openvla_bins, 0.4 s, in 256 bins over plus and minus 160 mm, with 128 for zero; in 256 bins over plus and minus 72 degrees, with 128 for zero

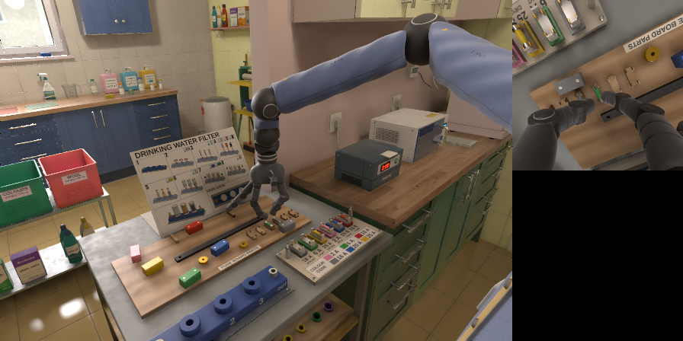R 41 132 1005, 4 91 41, -99 10 -13, 64, tips 0 -15 176, 15 14 178, -15 129 153. Base. Camera 596, -4 -91 -41

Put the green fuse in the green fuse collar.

129 150 138 128 129 128 107 128 128 128 128 128 128 128 128 128 128 128 128
